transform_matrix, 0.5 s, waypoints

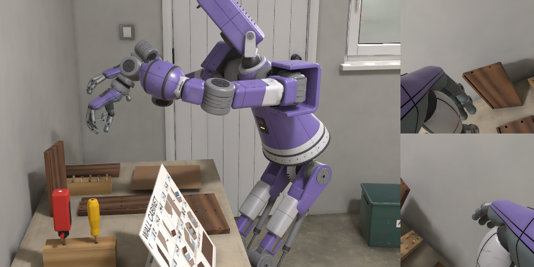R 518 -320 321, 25 -6 -97, 93 -25 26, 96, tips 15 -27 114, 21 120 115, 4 121 116, -13 122 112. L 662 -50 288, 3 -1 -100, -97 25 -3, 14, tips 15 -32 124, 24 -62 126, 6 -62 125, -10 -40 66. Base. Camera 1288 1563 791, -50 -81 -29, -85 53 -1
right matrix: 0.258 0.933 0.251 0.518 0.966 -0.251 -0.058 -0.320 0.009 0.258 -0.966 0.321; gripper: 0.096; thumb: 0.015 -0.027 0.114; index: 0.021 0.120 0.115; middle: 0.004 0.121 0.116; ring: -0.013 0.122 0.112
left matrix: -0.249 -0.968 0.030 0.662 -0.968 0.249 -0.009 -0.050 0.001 -0.031 -1.000 0.288; gripper: 0.014; thumb: 0.015 -0.032 0.124; index: 0.024 -0.062 0.126; middle: 0.006 -0.062 0.125; ring: -0.010 -0.040 0.066
base: 0.000 0.000 0.000

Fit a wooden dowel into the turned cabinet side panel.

right matrix: 0.258 0.932 0.253 0.518 0.966 -0.251 -0.059 -0.320 0.009 0.260 -0.966 0.321; index: 0.021 0.120 0.114; middle: 0.004 0.120 0.116; ring: -0.013 0.123 0.111
left matrix: -0.249 -0.968 0.032 0.662 -0.969 0.249 -0.010 -0.050 0.002 -0.033 -0.999 0.288; gripper: 0.015; middle: 0.006 -0.062 0.126; ring: -0.009 -0.040 0.066
base: -0.037 0.000 -0.192
